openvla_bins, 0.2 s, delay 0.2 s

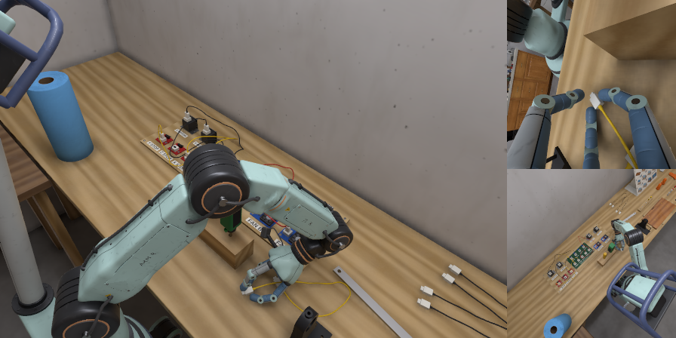R -9 297 849, -77 60 20, 54 45 71, 26, tips 0 -21 146, 18 10 146, -18 10 147. Base. Camera 1679, 4 -73 -69

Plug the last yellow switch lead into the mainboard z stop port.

128 129 129 128 128 128 20 128 131 128 127 128 128 129 127 128 128 128 128
